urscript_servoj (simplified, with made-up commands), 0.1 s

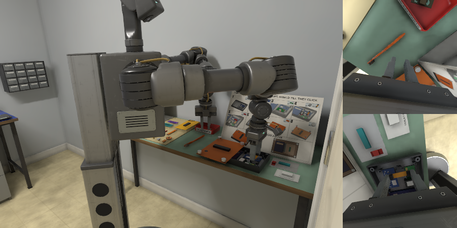R joints 93 2 -112 83 -69 6 38, 530 -41 847, 0 0 -100, -74 -68 0, 55. L joints 99 34 -114 133 -71 -7 85, 385 230 882, 0 0 -100, 98 -20 0, 24. Torso joints 721. Base. Camera 83 -805 1299, 11 95 -30, 99 -13 -4
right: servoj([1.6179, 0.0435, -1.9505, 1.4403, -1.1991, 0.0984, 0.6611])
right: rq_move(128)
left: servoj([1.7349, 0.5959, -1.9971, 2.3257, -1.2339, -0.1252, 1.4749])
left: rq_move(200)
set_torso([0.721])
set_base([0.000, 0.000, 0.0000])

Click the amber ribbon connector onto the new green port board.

right: servoj([1.6133, 0.0439, -1.9529, 1.4373, -1.1960, 0.0955, 0.6580])
right: rq_move(151)
left: servoj([1.7353, 0.5942, -1.9967, 2.3257, -1.2343, -0.1244, 1.4766])
